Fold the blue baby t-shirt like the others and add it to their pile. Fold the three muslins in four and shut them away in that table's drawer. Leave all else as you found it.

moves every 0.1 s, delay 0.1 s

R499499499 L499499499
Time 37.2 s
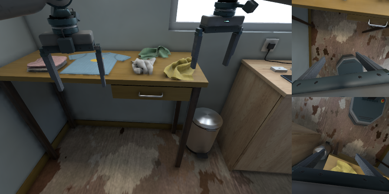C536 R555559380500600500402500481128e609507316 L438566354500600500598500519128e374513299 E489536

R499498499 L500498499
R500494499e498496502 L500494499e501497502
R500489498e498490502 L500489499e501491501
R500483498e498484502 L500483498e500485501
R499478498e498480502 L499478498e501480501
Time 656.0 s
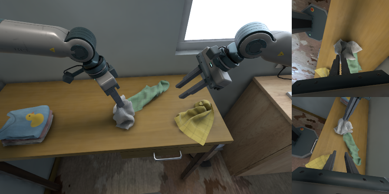C549 R525602343448585513483475595035e637556302 L468615337524597502445512583007e370530313 E495549

R519495501500499501500 L524527486499500510500
R519495501500500501500 L524527487499500510500
R519496500500500501500 L524526487500500510500
R520497500500500502500 L525526486499500510500
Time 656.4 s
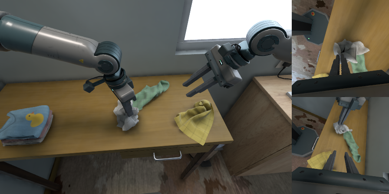C549 R532600344447584512483475595035e641555296 L476625332512599500444507582007e385530323 E495549

R519497500 L524525486500501510500
R519498500500500502500 L525525486500501510500
R516498500500500503500 L523522488500500509500
R515499500500500504500 L520519489499500508500
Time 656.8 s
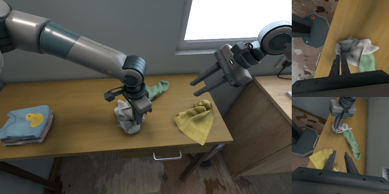C549 R538600345445583512483475595035e644555289 L484634328500600499444500583007e404533330 E495549

R512499500 L516515491500500506500
R509499500500500503500 L512512492500500505500
L507507495
hold
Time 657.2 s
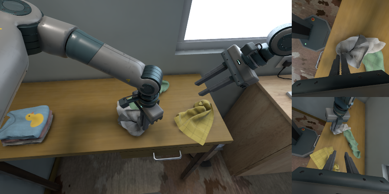C549 R543600345442580512484474595035e647556284 L490639325492600499444497583007e417536334 E495549

hold
hold
hold
hold
hold
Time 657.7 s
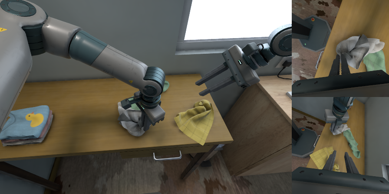C549 R543600345441580512485474595035e647556283 L491639325492600499444496583007e419537334 E495549

R498499498
hold
hold
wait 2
L499499499500500500504
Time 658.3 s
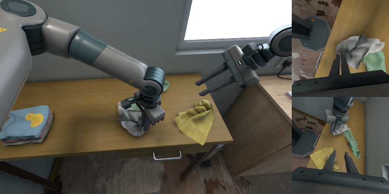C549 R543600345441580512485474595035e647556283 L491639325492600499444496583007e419537334 E495549

L499498499500500500517
hold
L499497499500500500510
L499497499
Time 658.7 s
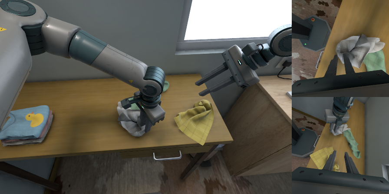C549 R543600345441580512485474595035e647556283 L490639325492600499444496583034e419537334 E495549

L499495499
L500487499
L501478499e501483497
Re498497501 L501469499500499498500e495478495
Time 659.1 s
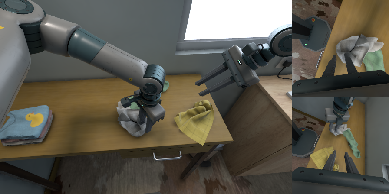C549 R543600345441580512484474595035e647556283 L491637325491600499444496583034e419536334 E495549

L499464499500497496500e484479494
R499498499 L491462499500494493500e468481491
L483463500501492490500
L473466500501491489500
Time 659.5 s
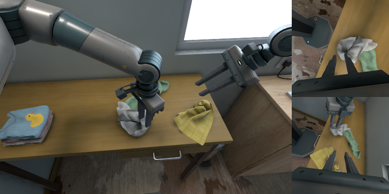C549 R542600345441580512485474595035e647555283 L489625325497600499440499580034e414528332 E495549

L465469500501491488500
L462474500500492489500
L465480500500493491500
L476488499
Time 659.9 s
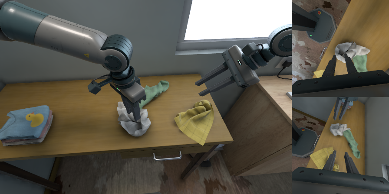C549 R543600345441580512484474595035e648555283 L479615326511599500433507574034e392524325 E495549

L488494499500498497500
hold
hold
hold
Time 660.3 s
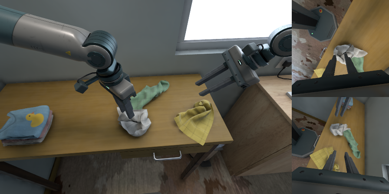C549 R543600345441580512485474595035e648555283 L474613326514599501431510572034e383525320 E495549

hold
hold
L498500499499497498500
L497501499498494495500
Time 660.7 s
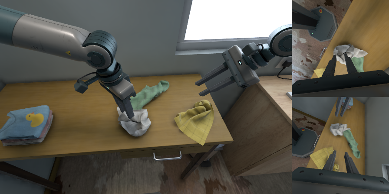C549 R543600345441580512485474595035e648555283 L474613326514599500431510572034e382525320 E495549

L495502498497491492500
L494503498497489489500e470514486
L494505498496486487500
L495506498495485485500
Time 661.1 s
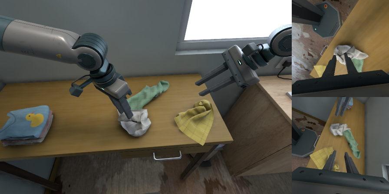C549 R543600345441580512484474595035e648555283 L473614326524597499425519563034e376528317 E495549

L496507498495484484500
L497508498495484484500
L498509498495483484500
L499510497495484484500
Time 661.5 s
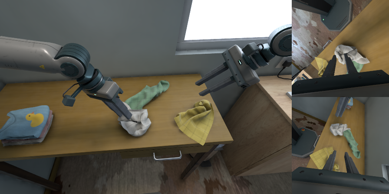C549 R543600345441580512485474595035e648555283 L472617325541591500420537547034e364536311 E495549

L499510497494484484500
L500511497494485484497
L502512498492486484500
L506513498491487483500
